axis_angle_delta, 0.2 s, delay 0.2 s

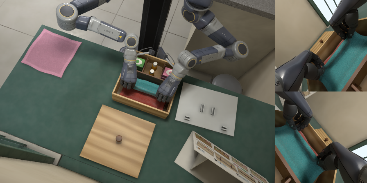R 476 30 87, 19 0 -98, 93 33 18, 0, tips 16 38 125, 24 53 127, 4 51 127, -13 47 122, -27 49 110. L 478 194 87, 19 0 -98, -92 36 -18, 0, tips 17 -44 122, 21 -60 126, 4 -56 125, -12 -52 122, -27 -54 110. Base. Camera 896 139 1130, -36 -6 -93, -32 94 7

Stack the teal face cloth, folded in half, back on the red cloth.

right position: 1.8 0.0 -1.8; rotation: 0.00 -1.00 -0.01 5.9; thumb: 0.2 2.7 -1.2; index: -0.4 -1.6 -0.7; middle: 0.1 -1.0 -0.5; ring: 0.0 0.1 0.0; little: 0.0 0.0 0.0
left position: 1.9 0.0 -1.8; rotation: -0.01 -1.00 0.00 5.5; gripper: 0.0; thumb: 0.1 -1.4 -0.6; index: -0.1 1.4 -0.5; middle: 0.0 0.5 -0.2; ring: 0.0 0.0 0.0; little: 0.0 0.0 0.0
base: 0.0 0.0 0.0
